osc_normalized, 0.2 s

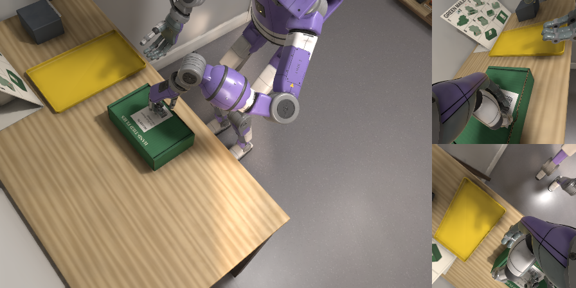R 462 -75 179, 95 3 -31, -30 -12 -95, 52, tips 15 13 124, 21 80 125, 4 81 126, -13 80 121. L 505 102 98, -13 11 -98, -77 62 17, 16, tips 15 -31 125, 21 -63 125, 4 -62 125, -12 -63 122. Base. Camera 954 707 1201, -39 -32 -87, -78 61 13

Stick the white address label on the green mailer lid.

[0.000, 0.000, 0.000, 0.000, 0.000, 0.000, -0.08, 0.000, 0.000, 0.000, 0.000, 0.000, 0.000, 0.000, 0.000, 0.000, 0.000, 0.000, 0.000, -0.004, 0.001, -0.059, 0.000, 0.000, 0.000, 0.67, 0.000, 0.000, 0.000, 0.000, 0.000, 0.000, 0.000, 0.000, 0.000, 0.000, 0.000, 0.000, 0.000, 0.000, 0.000]
